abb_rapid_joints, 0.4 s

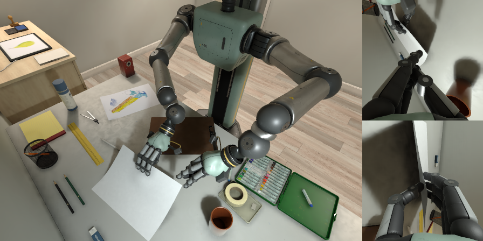R joints 73 -13 -77 51 -25 -56 96, 771 207 74, 83 15 -54, 53 8 84, 0, tips 0 -6 143, 23 8 147, 0 10 146, -23 8 147. L joints 102 60 -98 73 -58 24 68, 707 377 143, 46 -45 -76, -54 54 -64, 0, tips 0 -26 140, 23 -9 155, 0 -37 157, -23 -9 156. Torso joints 548. Camera 941 553 722, -49 -48 -73, -70 72 0
T_ROB_R: MoveAbsJ [72.9,-12.5,-76.9,51.0,-25.3,-55.6,95.9], vmax, fine, tool0;
T_ROB_R: g_MoveTo 0.0;
T_ROB_R: Set_thumb [0.0,-5.6,142.7];
T_ROB_R: Set_index [23.0,8.1,146.8];
T_ROB_R: Set_middle [0.0,10.0,146.5];
T_ROB_R: Set_ring [-23.0,8.5,146.7];
T_ROB_L: MoveAbsJ [102.2,59.5,-97.5,73.2,-57.6,23.5,67.8], vmax, fine, tool0;
T_ROB_L: g_MoveTo 0.0;
T_ROB_L: Set_thumb [0.0,-26.2,139.9];
T_ROB_L: Set_index [23.0,-8.9,155.2];
T_ROB_L: Set_middle [0.0,-37.2,157.5];
T_ROB_L: Set_ring [-23.0,-9.4,155.6];
Set_torso [547.8];

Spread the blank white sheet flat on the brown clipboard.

T_ROB_R: MoveAbsJ [77.7,-3.9,-81.7,71.4,-24.0,-61.7,101.0], vmax, fine, tool0;
T_ROB_R: g_MoveTo 0.5;
T_ROB_R: Set_thumb [0.0,-6.1,143.6];
T_ROB_R: Set_index [23.0,7.8,146.7];
T_ROB_R: Set_middle [0.0,0.6,141.4];
T_ROB_R: Set_ring [-23.0,7.9,146.2];
T_ROB_L: MoveAbsJ [111.8,69.3,-101.0,79.8,-70.3,33.8,51.8], vmax, fine, tool0;
T_ROB_L: Set_thumb [0.0,-31.9,134.1];
T_ROB_L: Set_index [23.0,-8.7,155.7];
T_ROB_L: Set_middle [0.0,-16.6,156.0];
T_ROB_L: Set_ring [-23.0,-9.3,155.6];
